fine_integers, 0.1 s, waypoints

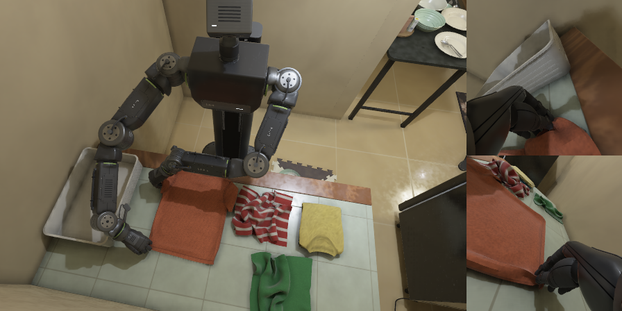R 642 -218 883, 4 13 -99, 35 93 13, 0, tips 13 39 105, 19 44 106, 3 44 107, -11 38 102, -23 39 92. L 383 -247 880, 1 -2 -100, -38 93 -3, 0, tips 13 -37 105, 20 -45 106, 3 -41 105, -11 -38 102, -23 -40 92. Base. Camera 750 102 1909, -46 -5 -89, -15 99 2
64204,-21811,88308,5642,30642,2079,0,1338,3884,10458,1902,4422,10617,270,4375,10663,-1052,3795,10220,-2347,3946,9202,38258,-24746,87952,-6002,30775,-399,0,1265,-3717,10511,1959,-4506,10641,305,-4098,10549,-1064,-3843,10226,-2318,-3974,9187,0,0,0

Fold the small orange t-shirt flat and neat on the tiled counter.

64174,-21720,88613,5649,30681,1758,17,1973,7894,7586,1510,1856,9185,497,2954,9858,-1050,3865,10218,-2336,3993,9166,37877,-24587,89402,-5997,30778,-408,28,2006,-8167,7508,1370,-1557,8997,461,-2809,9775,-1062,-3834,10225,-2262,-3998,9173,103,-19,-1
